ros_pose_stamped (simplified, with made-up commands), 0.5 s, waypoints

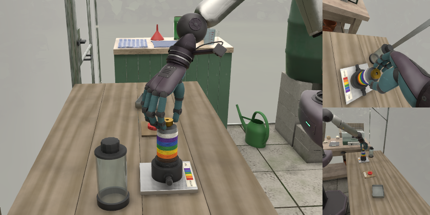R 516 204 163, -2 -1 -100, 54 84 -2, 39, tips 15 20 124, 21 74 125, 4 74 125, -13 74 122, -28 76 110. Base. Camera 424 1017 499, 13 -93 -35, -99 -13 0
pose: {position: {x: 0.5161, y: 0.2039, z: 0.1632}, orientation: {x: -0.284, y: -0.959, z: 0.008, w: 0.008}}
gripper: {position: 0.0387}
thumb: {thumb_x: 0.0146, thumb_y: 0.0200, thumb_z: 0.1239}
index: {index_x: 0.0214, index_y: 0.0737, index_z: 0.1251}
middle: {middle_x: 0.0039, middle_y: 0.0736, middle_z: 0.1254}
ring: {ring_x: -0.0125, ring_y: 0.0736, ring_z: 0.1215}
little: {little_x: -0.0277, little_y: 0.0761, little_z: 0.1095}
base: {forward: 0.0000, left: 0.0000, turn_left: 0.000}

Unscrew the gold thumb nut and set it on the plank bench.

pose: {position: {x: 0.5182, y: 0.2051, z: 0.1654}, orientation: {x: -0.608, y: -0.794, z: 0.002, w: 0.001}}
gripper: {position: 0.0385}
thumb: {thumb_x: 0.0148, thumb_y: 0.0195, thumb_z: 0.1240}
index: {index_x: 0.0211, index_y: 0.0733, index_z: 0.1251}
middle: {middle_x: 0.0040, middle_y: 0.0738, middle_z: 0.1255}
ring: {ring_x: -0.0125, ring_y: 0.0734, ring_z: 0.1215}
little: {little_x: -0.0276, little_y: 0.0763, little_z: 0.1095}
base: {forward: 0.0000, left: -0.0002, turn_left: 0.000}
